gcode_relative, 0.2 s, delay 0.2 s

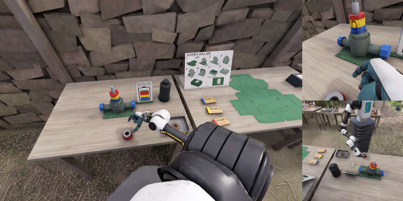R 415 -260 69, 23 67 -71, 95 -33 0, 46, tips 15 5 125, 15 89 125, 6 43 74, -10 40 66, -22 40 59. Head -45 47. Camera 48 -61 737, 47 -48 -74, -71 -70 0

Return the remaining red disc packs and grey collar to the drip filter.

G91 G1 X2.0 Y9.7 Z-16.1 A0.0 B0.0 C0.0 S46.2
